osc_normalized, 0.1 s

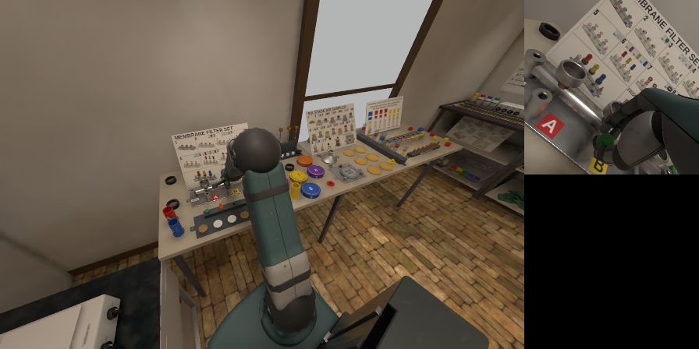R 630 -140 76, 13 -3 -99, 96 -26 13, 18, tips 15 29 125, 24 62 126, 6 63 125. Base. Head -38 41. Camera 6 121 709, 60 -47 -65, -62 -79 0

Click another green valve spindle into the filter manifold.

[0.000, 0.000, 0.000, 0.000, 0.000, 0.000, 0.52, 0.000, 0.000, 0.000, 0.000, 0.000, 0.000, 0.000, 0.017, 0.002, 0.000, 0.000, 0.000, 0.000, 0.000]
